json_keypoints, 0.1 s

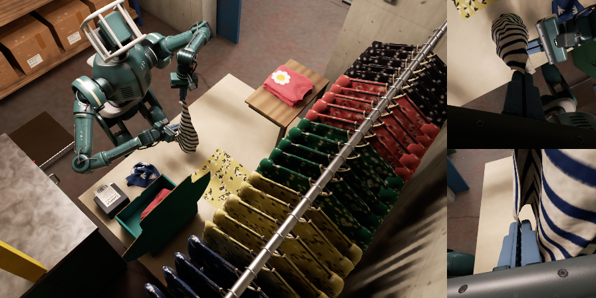R 396 9 188, 0 88 -47, 100 0 0, 3. L 425 31 407, -4 -16 -99, -61 -78 15, 2. Base. Camera 1176 -590 1501, -34 42 -84, 75 66 3
{"right": {"points": [396.1, -97.7, 243.9, 384.5, 8.5, 188.1, 407.3, 8.5, 188.0]}, "left": {"points": [429.6, 50.7, 525.7, 418.3, 22.6, 409.0, 431.4, 39.4, 405.7]}, "base": [0.0, 0.0, 0.000]}

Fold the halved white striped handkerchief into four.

{"right": {"points": [393.5, -98.5, 243.9, 383.2, 7.7, 188.1, 403.2, 7.7, 188.1]}, "left": {"points": [429.6, 50.7, 525.7, 418.8, 23.2, 409.0, 431.1, 39.0, 405.8]}, "base": [0.0, -0.2, 0.000]}
